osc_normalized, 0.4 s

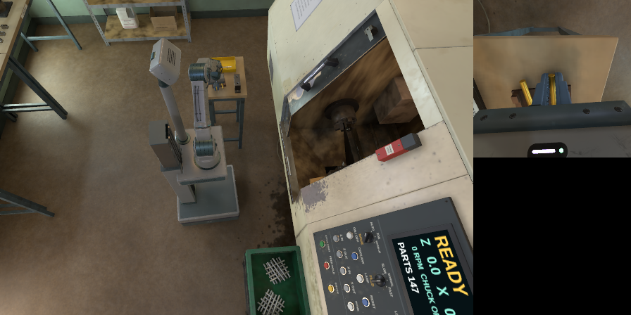R 170 536 12, 0 0 -100, -100 -2 0, 9. Base. Camera 127 -704 1545, 7 41 -91, 99 -13 1

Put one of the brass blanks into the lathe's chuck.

[0.037, -0.066, 0.374, 0.000, 0.000, 0.000, 1.00, 0.000, 0.000, 0.000]
